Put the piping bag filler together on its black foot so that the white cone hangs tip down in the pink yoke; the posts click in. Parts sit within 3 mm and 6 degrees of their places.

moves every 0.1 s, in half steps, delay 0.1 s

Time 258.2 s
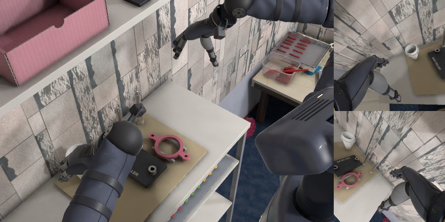C547 R515685476500600500407500538096t515488623i521606624m504606625r487607622l472604602e616642456 L452690380500600500593500462096t515512623i521394624m504394625r487393622l472396602e452656294

hold
Re500516508
Re498544521
Re495558527
Re492560527
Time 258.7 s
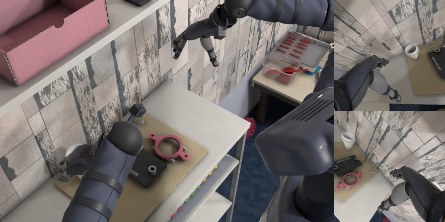C547 R515685476500600500407500538096t515488623i521606624m504606625r487607622l472604602e616650460 L452690380500600500593500462096t515512623i521394624m504394625r487393622l472396602e452656294

Re489556524
Re488550519
Re485542516
Re490534512
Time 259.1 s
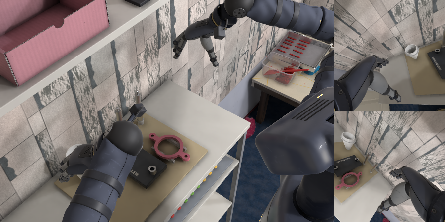C547 R515685476500600500407500538096t515488623i521606624m504606625r487607622l472604602e614659463 L452690380500600500593500462096t515512623i521394624m504394625r487393622l472396602e452656294

hold
hold
hold
R486504494500502500500t500504501i500496501m500496500r500496500l500497502 L496498490500506500500
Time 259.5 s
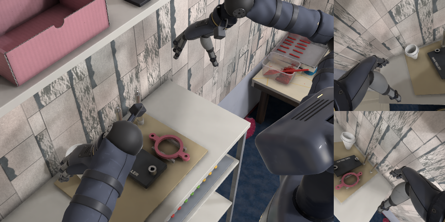C547 R515685476500600500407500538096t515488623i521606624m504606625r487607622l472604602e613663465 L452690380500600500593500462096t515512623i521394624m504394625r487393622l472396602e452656294

R468512489500504500500t500512501i500488501m500488500r500488500l500491505 L492498480500514500500
R447522484500508500500t500511501i500487501m500488500r500488500 L487500468500522500500
R429526482500512500500t500513500i500488500m500488500r500488500l501491504 L482500460500528500500
R419532477500512500500t500512500i500489500m500488500r500488500l501490503 L479498454500532500500
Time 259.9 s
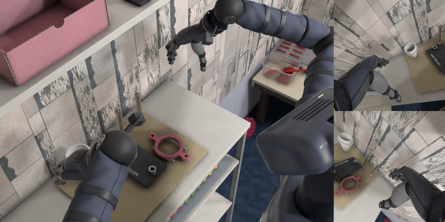C547 R504689474500600500410500543077t515501624i521592626m504594625r488594622l472595607e599674472 L449690374500600500586500449096t515512623i521394624m504394625r487393622l472396602e451658284

R413532474501514499500t500512500i500490500m500488500r500488500l501490502 L479498451500536500500
R412532472501514499500t500505500i500498500m500498500r500493500 L481498450501536499500
R412532472501514501500t500502500i500498500m500498500r500498500l500497500 L481496450501534499500
R413534474501514501500t500502500i500498500m500499500r500499500e404530490 L484496453500534500500
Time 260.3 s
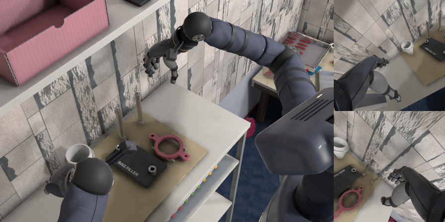C547 R485696468500600500415500552060t515510624i521584626m504585625r488583622l473585609e573689474 L445690363500600500569500428096t515512623i521394624m504394625r487393622l472396602e453664268

R413534474500512500500t500507500i500495500m500496500 L485496457500532500500
R413532477500512500500t500501500i500499500m500499500 L487500468500524500500
R413534477501514501500t500505500i500497500m500498500 L491500478500514500500
R420532478503514500500t500498500i500501500 L496500490500506500500
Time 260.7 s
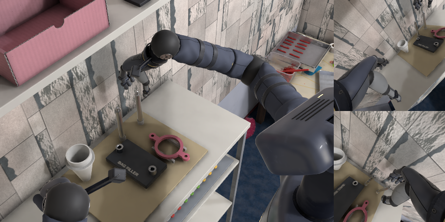C547 R466704463500600499421500561053t515514624i521581626m504583625r488582622l473584609e552694470 L442689356500600500555501416096t515512623i521394624m504394625r487393622l472396602e455667259

R432530479501512501500 L499498499500502500500
R455528487501508501500
R478526493500506500500
R493516498 L503500500
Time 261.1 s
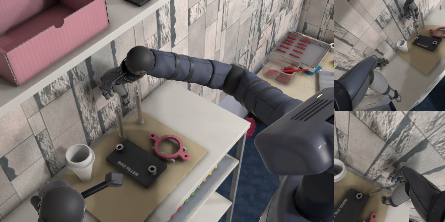C547 R455710460501600500425500566053t515513624i521581626m504581625r488582622l473584609e542697465 L442689356500600500554500416096t515512623i521394624m504394625r487393622l472396602e455667259

hold
hold
hold
R501516501t500504500i500496500m500496500r500496500l500496500
R501536501t500505500i500495500m500495500r500495500l500495500
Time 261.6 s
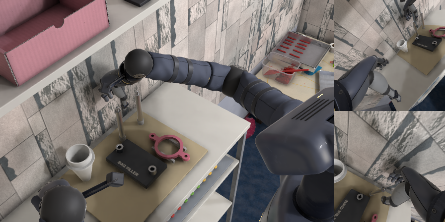C547 R455711460500600500425500566054t515513624i521581626m504581625r488582622l473584609e542698465 L442689356500600500554501416096t515512623i521394624m504394625r487393622l472396602e455667259

R501558499i500495500m500495500r500495500l500495500
R501576499t500504500i500494500m500495500r500495500l500495500
R500584500t500504500i500494500m500495500r500495500l500495500
R500580500t500504500i500494500m500495500r500495500l500495500e523526498
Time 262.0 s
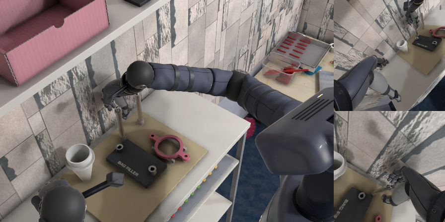C547 R455722460500600500425500566043t515518624i521576626m504576625r488577622l473578609e546703465 L442689356500600500554500416096t515512623i521394624m504394625r487393622l472396602e455667259

R500562500t500504500i500494500m500495500r500495500l500495500
R501540501t500504500i500494500m500495500r500495500l500495500
R501520499t500504500i500494500m500495500r500495500l500495500
R500506500t500505500i500494500m500495500r500495500l500495500
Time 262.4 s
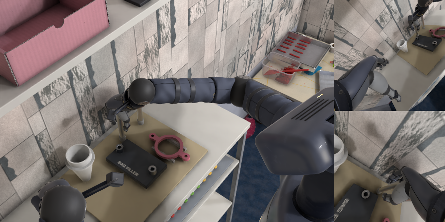C547 R455737460500600500425500566030t515523625i521567626m504568625r488569622l473571609e550708464 L442689356500600500554500416096t515512623i521394624m504394625r487393622l472396602e455667259

Rt500505500i500494500m500495500r500495500l500495500
Rt500505500i500494500m500495500r500495500l500495500
Rt500505500i500494500m500495500r500495500l500495500
Rt500505500i500493500m500495500r500495500l500495500
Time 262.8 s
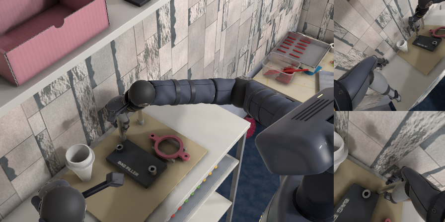C547 R455737460500600500425500566019t515528625i521561626m504563626r488564622l473566609e549708464 L442689356500600500554500416096t515512623i521394624m504394625r487393622l472396602e455667259

Rt500505500i500493500m500495500r500495500l500495500
Rt500501500i500498499m500494500r500494500l500495500
Rm500494500r500494500l500495500
Rt500507498i500494498m500499499r500492500l500492500
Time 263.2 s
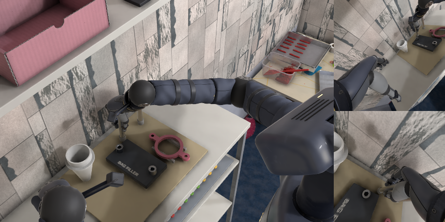C547 R455737460500600500425500566012t515529625i521556626m504557626r488556622l472559609e549708464 L442689356500600500554501416096t515512623i521394624m504394625r487393622l472396602e455667259

Rt501513496i499492498
hold
R501498499t501511497m500498498
R501484499i500492497m500496498
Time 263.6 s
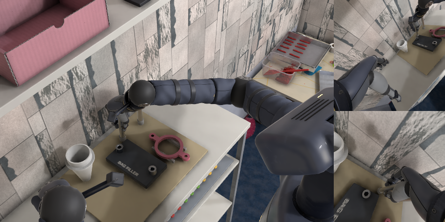C547 R455737460500600500425500566010t515532624i521556626m504558626r488550622l472552609e549708464 L442689356500600500554500416096t515512623i521394624m504394625r487393622l472396602e455667259

R503466500i500491497
R504440496
R509426486t501511497
R526438463t501512497
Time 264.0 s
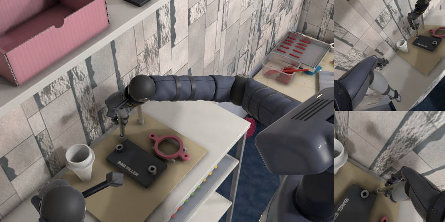C547 R455730460500600500425500566010t515532624i522555626m504558625r488550622l472551609e548706464 L442689356500600500554500416096t515512623i521394624m504394625r487393622l472396602e455667259

R542464439t502513496i499492497
R553486427m501496498
R556498422e510506502
R557506420
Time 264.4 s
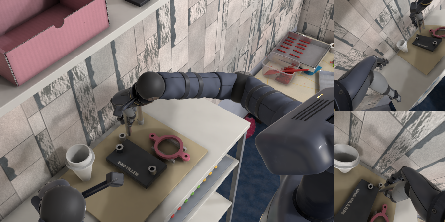C547 R465721446500600500425500566009t515532624i522554626m504558625r488550622l472551609e549704465 L442689356500600500554500416096t515512623i521394624m504394625r487393622l472396602e455667259

R556508422
R553510424e496500498
R545510431e493480507
R535506449e491476508
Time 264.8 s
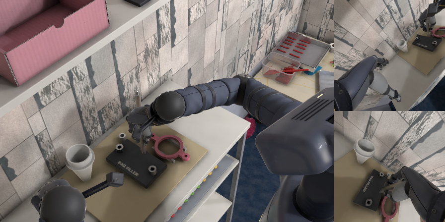C547 R476723429500600500425500566009t515532624i522554626m504558625r488550622l472551609e549704465 L442689356500600500554500416096t515512623i521394624m504394625r487393622l472396602e455667259

R524504467e493478507
R512502484
hold
hold
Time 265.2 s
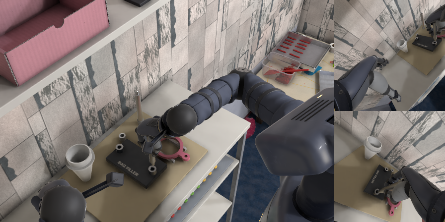C547 R481724423500600500425500566009t515532624i522554626m504558625r488550622l472551609e548701466 L442689356500600500554500416096t515512623i521394624m504394625r487393622l472396602e455667259

R500500500
hold
R499508499e501496501
R497514497503500500500e499494501
R494516497e497490503
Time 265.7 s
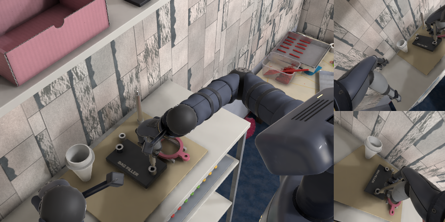C547 R480725423500600500425500566009t515532624i522554626m504558625r488550622l472551609e548701466 L442689356500600500554500416096t515512623i521394624m504394625r487393622l472396602e455667259

R494514497e499494501
R499514499e501498501
R501512499 Le501494499
R500512500
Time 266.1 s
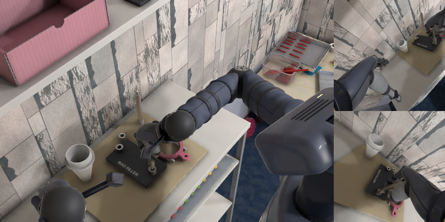C547 R480728423500600501425500566009t515532624i522554626m504558625r488550622l472551609e548700467 L442689356500600500554500416096t515512623i521394624m504394625r487393622l472396602e456666258

R500512500t503512497i498491497m500495498
R501508499
hold
hold
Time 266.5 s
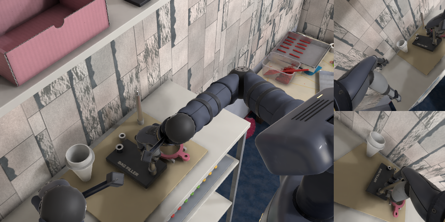C547 R480730423500600501425500566009t516532624i521555626m504558625r488550622l472551609e548701466 L442689356500600500554500416096t515512623i521394624m504394625r487393622l472396602e456666258

R500504500503500500500t502517495i499489496m501495498
R500508497506500500500t503529488i498482492m501491496
R500510497506500500500t505541478i498474487m501487493
R501510499
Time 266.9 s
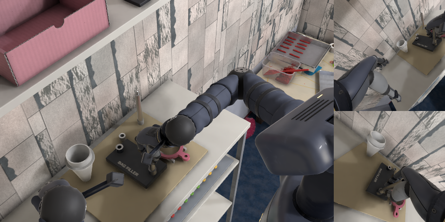C547 R480732422500600504425498566008t516533624i517555626m504557625r488550622l472551609e547702466 L442689356500600500554500416096t515512623i521394624m504394625r487393622l472396602e456666258

R501512499
R500514500t503538479
R501520501i498478489m501486493
R501524501
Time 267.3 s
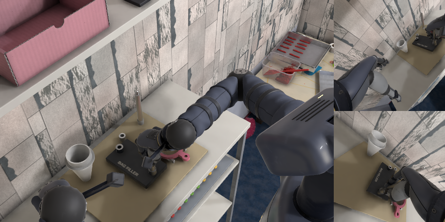C547 R480733422499600504425497566004t518536623i521552625m504558625r488550622l472551609e548702466 L442689356499600500554501416096t515512623i521394624m504394625r487393622l472396602e456666258

R501524501t503538479i498478488m501488495
Rt500535480i497479489m501487495r500498500l500498500
Rt500533481
R506522500
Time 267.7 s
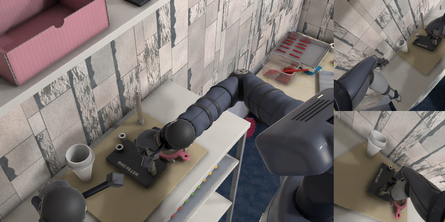C547 R479733422499600504425497566000t521542621i521551625m504557625r488549622l472551609e548702466 L442689356500600500554501416096t515512623i521394624m504394625r487393622l472396602e456666258

Rt500532481i497476488m501486494r500499500
R504514499503500497500
R503506497t499532481l500499500
R501500499t499533481i497475487
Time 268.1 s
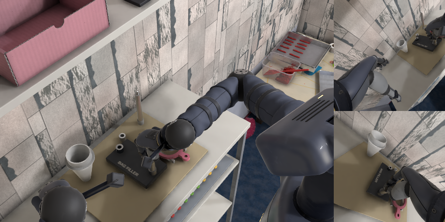C547 R479733422500600504425497566000t522543622i521551626m505556625r488547622l472549609e548702466 L442689356500600500554500416096t515512623i521394624m504394625r487393622l472396602e456666258

R501494499
R500494497
Rm500486493 L501498499
Rt500533480
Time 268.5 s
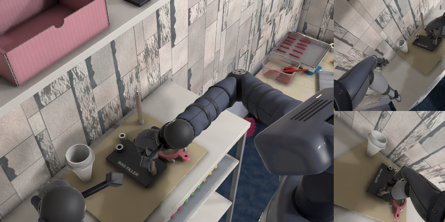C547 R479733422500600505425497566000t521544622i521551626m504556626r488547622l472549609e547702465 L442689356500600500554500416096t515512623i521394624m504394625r487393622l472396602e456666258

Rm501486493
R504498499t500525487i498479491m502489495
R504500499t500509497i499492498m501497499
R504504499t500499500i500500499m499501500r500501500l500501500
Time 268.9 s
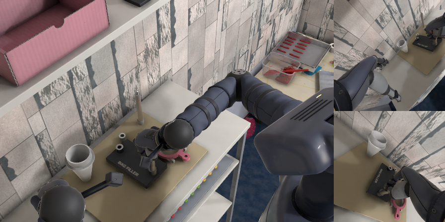C547 R478733422500600505425497566000t521544622i521552626m504556626r488547622l472549609e547702465 L441689356500600500554500416096t515512623i521394624m504394625r487393622l472396602e456666258

Rt500498500i501504501m499503500r500503500l500503500
Rt500497499i500504500m499504499r500504500l500504500
Rt500497499i500506500m500504499r500505500l499505500
R503500500t497488501i500513499m500511499r500515500l499519500
